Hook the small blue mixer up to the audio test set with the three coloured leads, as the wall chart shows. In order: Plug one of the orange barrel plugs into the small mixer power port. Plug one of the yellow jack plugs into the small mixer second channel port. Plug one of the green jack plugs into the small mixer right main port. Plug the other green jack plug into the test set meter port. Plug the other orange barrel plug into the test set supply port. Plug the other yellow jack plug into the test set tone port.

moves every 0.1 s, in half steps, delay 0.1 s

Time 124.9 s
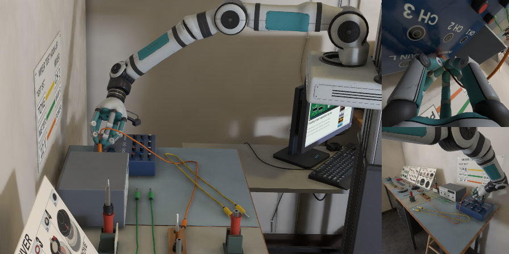C522 R440688700481567428471426439016t500486645i510497644m510513646r491515646l490497644e537591733

hold
Rt500500499i500499500m497496498r502494498l500499500
Rt500499500i502499501m497497498r502495498l498499501
hold
Rt500501500i499500500m496495497r503494497l501500500
Rt500502499i497500498m495494496r503493496l503501498
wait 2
Rt500499500i502499501m497497498r502496498l498499501
Rt500499501
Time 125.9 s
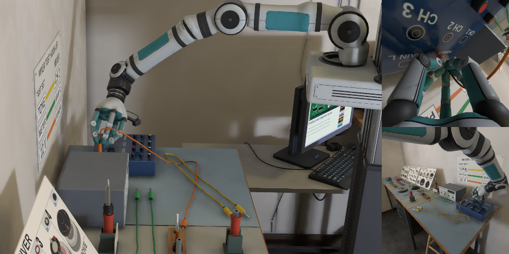C522 R440688700481567428471426439015t500487644i509498643m510513646r491514646l491498643e537591733

hold
Rt500502499i498500499m495494497r504493497l502500499
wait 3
Rt500499501i502499501m497497498r502495498l498499501
hold
hold
Rt500502499i498500499m495494497r504493497l503500499
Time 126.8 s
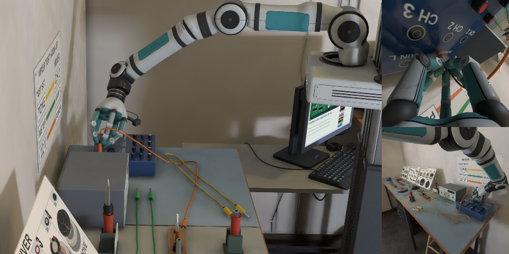C522 R440688700481567428471426439016t500486645i510497644m510513646r491515646l490497644e537591733

hold
hold
Rr503493496
Rt500499500i501499501m497497498r501495498l498499501
hold
hold
Rt500502499i498501499m496494497r504493497l502500499
Rr504493496
hold
Rm495494496
Rt500499501i502499501m497497498r502496498l498499501
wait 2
Rt500502499i497500499m495494497r504493497l503501499
hold
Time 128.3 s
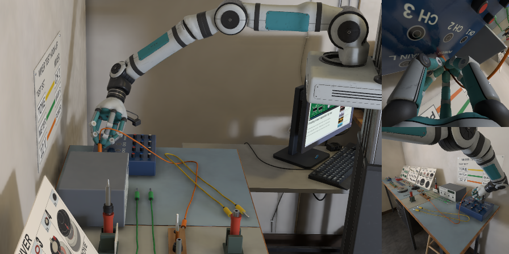C522 R440688700481567428471426439016t500486645i511497644m510514646r491515646l489497644e537591733

hold
Rt500500499i500499500m497496498r502494498l500499500
Rt500499500i502499501m497497498r502495498l498499501
hold
Rl499499500
Rt500502499i498501498m495494496r503493496l502500498
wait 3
Rt500499501i502499502m497497499r502496499l498499502
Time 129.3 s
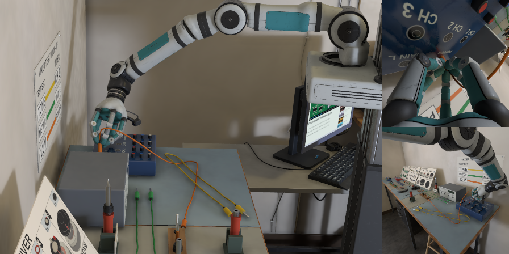C522 R440688700481567428471426439015t500487644i509498643m510513646r491514646l491497643e537591733

hold
hold
Rt500502498i497500498m495494496r504492496l503501498
Rt500503499l503501498
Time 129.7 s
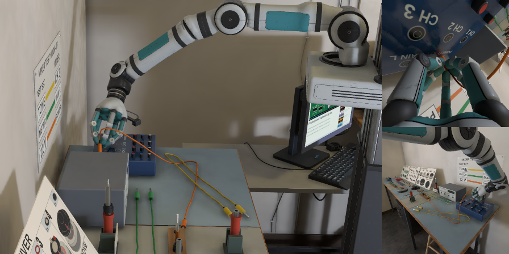C522 R440688700481567428471426439016t500486645i511497644m510514647r491515646l489497644e537591733

Rt500502499
Rt500499501i501499501m497497498r502495498l499499501
Ri502499501l498499501
hold
Rt500501499i499500499m496495497r503493497l501500499
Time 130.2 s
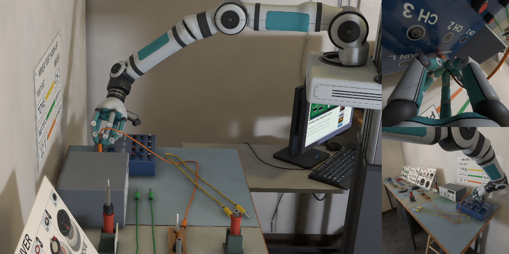C522 R440688700481567428471426439016t500486645i510497644m510513646r491515646l490497644e537591733

Rt500502499i497500499m495494497l503500499
hold
Ri498500499l502500499
Rt500499500i502499501m497497498r502495498l498499501
Rl498499501
hold
Rt500502499i498500498m495494496r504493496l503500498
Ri497501498l503501498
hold
Ri498500500
Rt500499501i502499502m497497499r502496499l498499502
hold
Rm497497498r502496498l498499501
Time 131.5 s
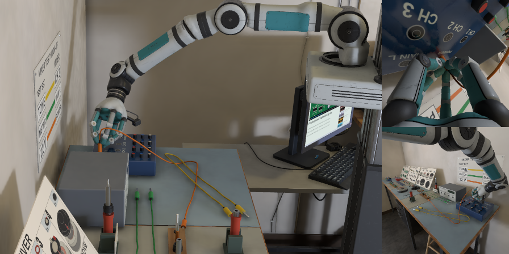C522 R440688700481567428471426439016t500486645i510497644m510513646r491515646l489497644e537591733

Rt500502499i498500498m495494496r504492496l503500498
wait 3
Rt500499500i502499501m497497498r502496498l498499501
hold
hold
Rt500501500i499500500m496495497r503494497l501500500
